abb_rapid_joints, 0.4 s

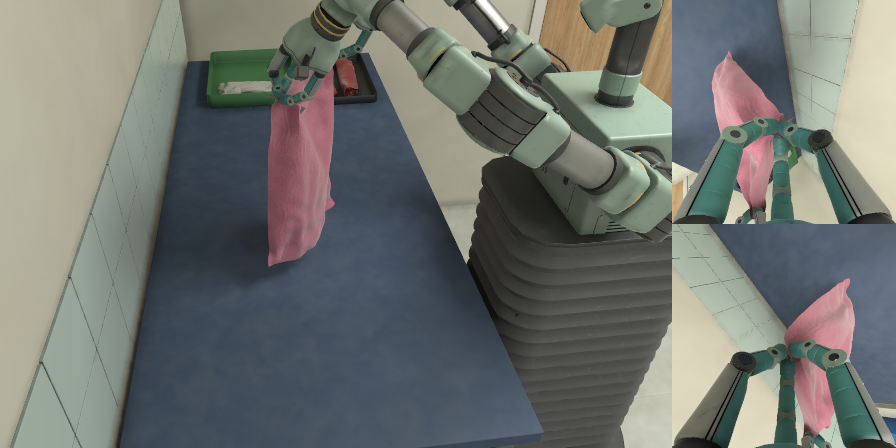R joints 137 30 -99 94 -132 129 85, 528 -210 439, 51 -29 -81, -16 89 -42, 4, tips 0 -3 146, 10 9 146, -8 10 143. L joints 123 9 -88 59 -108 95 40, 637 -18 440, 51 -29 -81, 85 32 42, 2, tips 0 0 146, 9 -9 147, -9 -10 145. Torso joints 341. Base. Camera 660 934 874, -10 -79 -61, -99 13 0
T_ROB_R: MoveAbsJ [137.0,29.9,-99.0,93.9,-131.7,128.8,84.5], vmax, fine, tool0;
T_ROB_R: g_MoveTo 3.5;
T_ROB_R: Set_thumb [0.0,-3.2,146.4];
T_ROB_R: Set_index [10.0,8.7,145.9];
T_ROB_R: Set_middle [-8.2,9.9,142.6];
T_ROB_L: MoveAbsJ [123.1,9.2,-87.8,59.2,-108.3,94.7,40.1], vmax, fine, tool0;
T_ROB_L: g_MoveTo 1.8;
T_ROB_L: Set_thumb [0.0,0.4,146.5];
T_ROB_L: Set_index [9.0,-9.2,146.6];
T_ROB_L: Set_middle [-9.0,-10.0,144.6];
Set_torso [341.4];
Set_base [0.0,0.0,0.0];

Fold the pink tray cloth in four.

T_ROB_R: MoveAbsJ [135.7,30.3,-100.0,91.6,-133.3,126.3,83.2], vmax, fine, tool0;
T_ROB_R: g_MoveTo 7.3;
T_ROB_R: Set_thumb [0.0,16.2,133.5];
T_ROB_R: Set_index [-13.2,-7.3,128.8];
T_ROB_R: Set_middle [3.4,-2.1,133.4];
T_ROB_L: MoveAbsJ [121.8,5.6,-87.9,52.3,-108.4,92.9,37.2], vmax, fine, tool0;
T_ROB_L: g_MoveTo 13.8;
T_ROB_L: Set_thumb [0.0,-18.7,133.8];
T_ROB_L: Set_index [-14.5,8.3,128.7];
T_ROB_L: Set_middle [9.3,5.2,130.8];
Set_base [0.0,-0.2,0.0];
